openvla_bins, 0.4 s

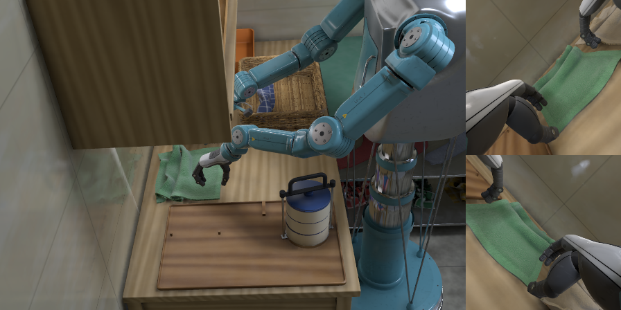R -61 -52 1925, 2 78 62, -99 9 -8, 48, tips 15 15 124, 21 78 126, 4 78 125. L -60 80 1761, 2 77 64, 99 8 -14, 48, tips 15 -16 124, 21 -78 125, 4 -78 125. Base. Camera 1221, -7 -77 -63

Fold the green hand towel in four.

126 144 141 128 128 128 127 128 128 128 128 128 128 128 128 128 127 145 140 128 128 128 127 128 128 128 128 128 128 128 128 128 128 128 128
